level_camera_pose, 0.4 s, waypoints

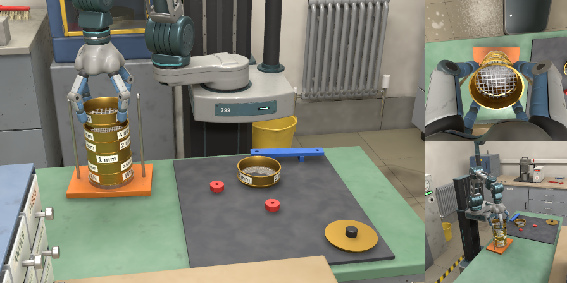R -255 501 1182, 0 100 0, 75 0 -66, 101, tips 0 -59 157, 60 0 158, 0 61 157, -60 0 158. Base. Camera 707, 0 45 89, 100 0 0
R436625545500600500575500434101t500500500i500500500m500500500r500500500 B500500500

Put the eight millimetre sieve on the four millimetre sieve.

R436627545500600500575500433086t500515498i474500496m500475497r524500496
